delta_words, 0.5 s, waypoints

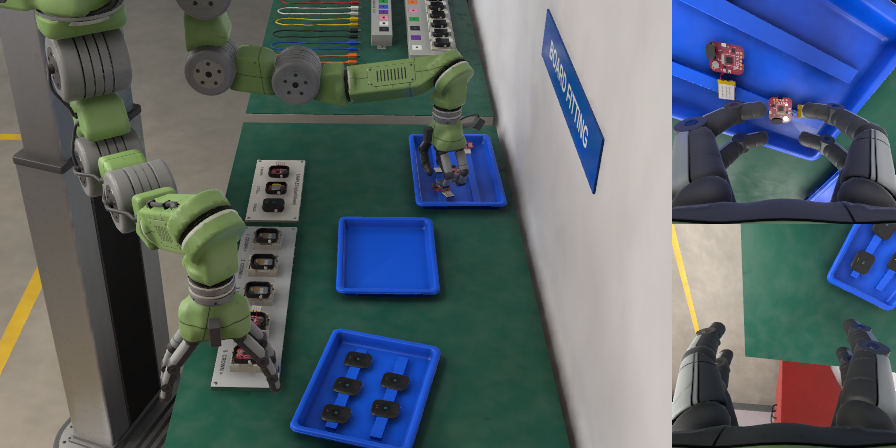R -161 895 963, 0 100 0, 99 0 13, 126, tips 18 -74 147, 18 74 147, -18 74 147, -18 -74 147. L 226 1051 1751, 0 100 0, 37 0 -93, 34, tips 18 25 131, 18 -25 130, -18 -25 130, -18 25 131. Base. Camera 1883, 0 55 83, 100 0 0

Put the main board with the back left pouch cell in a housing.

R right 0i500500500m500500500r500500500 L down 24 away 5 tipaway 0 open 1t500500499i500500500m500500500r500500500 B500500500
